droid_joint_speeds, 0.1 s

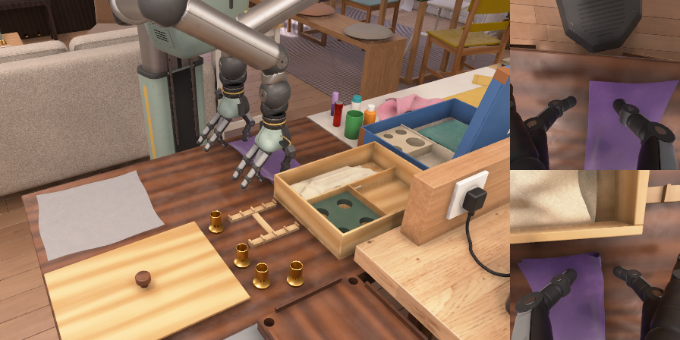R joints 107 24 -128 105 -57 7 -88, 504 -142 827, 0 0 -100, -26 -97 0, 50, tips 0 -34 145, 23 103 129, 0 33 147, -23 102 130. L joints 99 -10 -111 113 -66 0 106, 301 -89 828, 0 0 -100, 26 96 0, 50, tips 0 34 145, 23 -102 129, 0 -33 146, -23 -103 129. Torso joints 697. Base. Camera 1177 -901 1505, -58 60 -55, 72 70 0

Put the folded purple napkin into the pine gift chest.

[0.01, 0.06, -0.02, 0.03, 0.00, -0.01, -0.03, 0.60, 0.000, 0.000, 0.000, 0.000, 0.000, 0.000, 0.000, 0.000, 0.000, 0.000, 0.000, 0.000, -0.01, -0.06, 0.02, -0.06, -0.01, 0.02, 0.00, 0.60, 0.000, 0.000, 0.000, 0.000, 0.000, 0.000, 0.000, 0.000, 0.000, 0.000, 0.000, 0.000, 0.000, 0.000, 0.000, 0.00]
